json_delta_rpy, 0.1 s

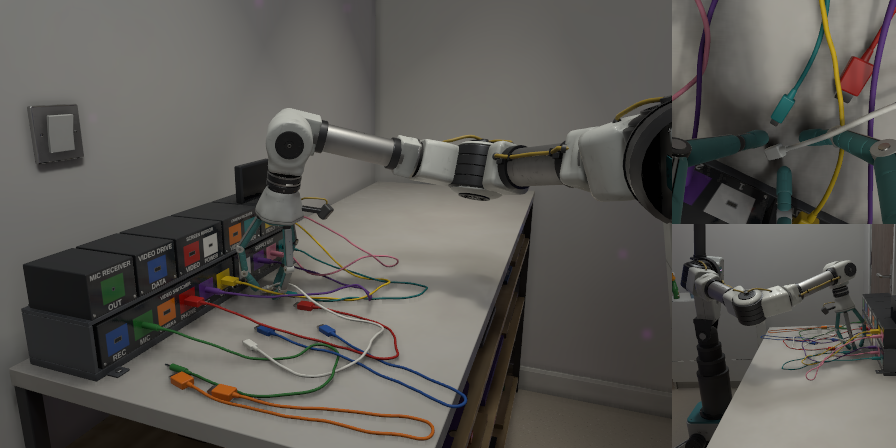R 685 -296 21, 22 -9 -97, 11 99 -6, 35, tips 0 -24 199, 21 12 199, -21 12 199. Base. Camera 199 548 393, 37 -89 -25, -93 -38 -1

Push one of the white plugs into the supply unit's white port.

{"arm": {"position": {"x": -1.1, "y": 1.0, "z": 2.6}, "rotation": {"roll": 0.0, "pitch": 0.0, "yaw": -3.4}}}
